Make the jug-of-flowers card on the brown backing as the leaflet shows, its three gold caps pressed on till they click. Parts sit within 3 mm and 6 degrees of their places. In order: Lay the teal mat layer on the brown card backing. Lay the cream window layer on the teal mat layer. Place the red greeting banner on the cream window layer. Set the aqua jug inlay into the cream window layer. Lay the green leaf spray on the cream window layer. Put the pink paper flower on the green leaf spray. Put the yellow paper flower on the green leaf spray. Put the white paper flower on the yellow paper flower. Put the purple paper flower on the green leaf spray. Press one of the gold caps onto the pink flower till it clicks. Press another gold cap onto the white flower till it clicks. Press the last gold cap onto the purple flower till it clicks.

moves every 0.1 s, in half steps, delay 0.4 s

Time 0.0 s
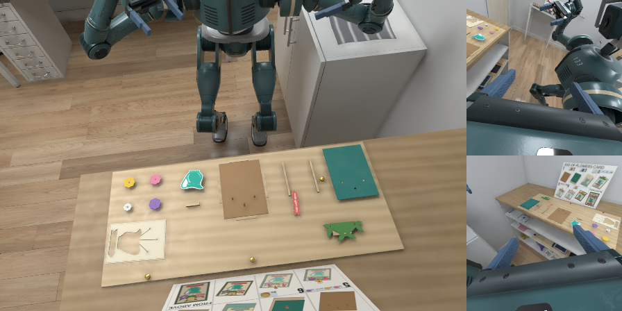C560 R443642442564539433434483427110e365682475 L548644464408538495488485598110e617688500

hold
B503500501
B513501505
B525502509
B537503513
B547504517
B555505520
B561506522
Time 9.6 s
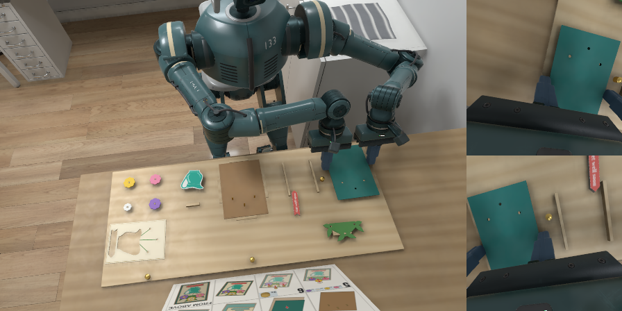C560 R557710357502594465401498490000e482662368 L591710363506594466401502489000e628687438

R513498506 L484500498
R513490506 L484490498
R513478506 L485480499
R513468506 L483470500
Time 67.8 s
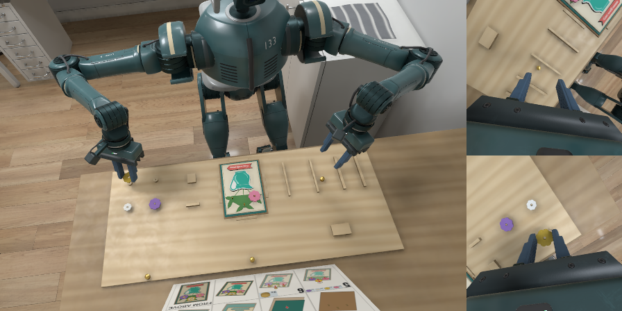C560 R411700348491595469404500529031e367662418 L556690356473595485452500588051e622663413

R599500484
R599500486
R601500485
R601500483
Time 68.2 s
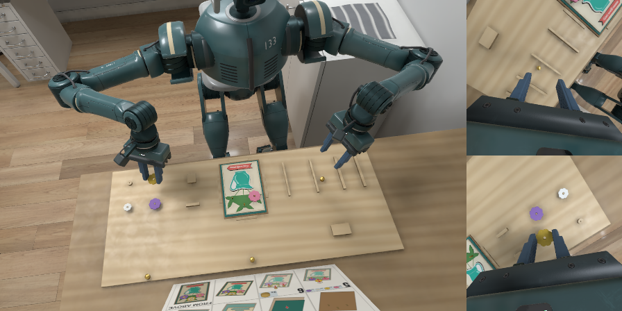C560 R434697344490595470404500529031e375660398 L556690356473595485452500588051e622663413

R599500484e585488436
R599500486e586486444
R601500485e592488450
R601502485
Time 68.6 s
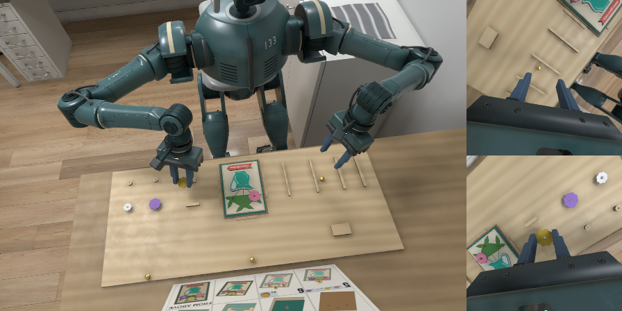C560 R456697341490595469404500529031e390658379 L556690356473595485452500588051e622663413

R597504484
R582516486
R562530489
R535536495
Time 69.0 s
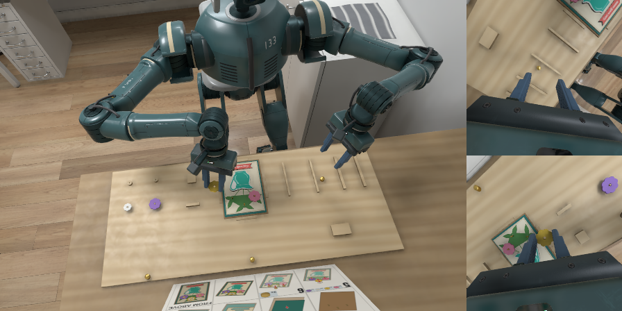C560 R478697337490595469404499529031e410655366 L556690356473595485452501588051e622663413

R513532499
R502518499
R500508500
hold
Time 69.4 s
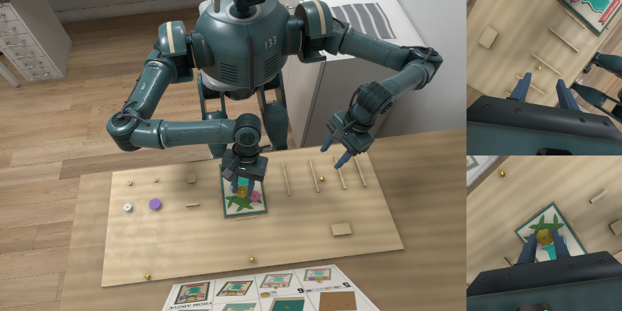C560 R496701334490595469404499529031e427656360 L556690356473595485452500588051e622663413

R498502501
hold
hold
hold
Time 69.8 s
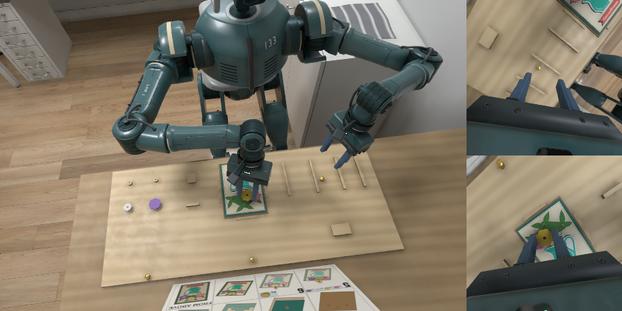C560 R498705334491595469404500529031e428658359 L556690356473595485452500588051e622663413

R496500491
R492500479
R491500476502498499500
R494500479
